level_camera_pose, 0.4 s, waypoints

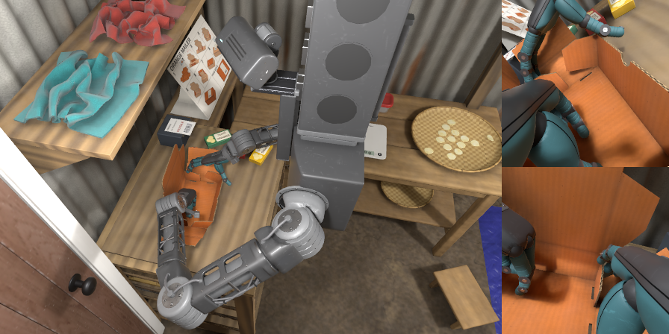R -183 1161 810, -19 91 -36, -95 -8 30, 96, tips 15 -36 107, 21 132 105, 4 129 109, -12 130 105. L -240 1189 695, -1 100 0, -16 0 -99, 21, tips 15 -21 124, 15 -70 125, 7 -44 74, -10 -40 66. Base. Camera 1216, -1 80 60, 100 2 0
R454790452481591464405492530096t500500500i500500500m500500500r500500500 L440797424499600500484500401021t500500500i500500500m500500500r500500500 B500500500

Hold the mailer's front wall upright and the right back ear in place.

R454791453480591464405491530096t500503504i500483514m500485512r500483513 L441801423499600501484500401027t497500500i499488500
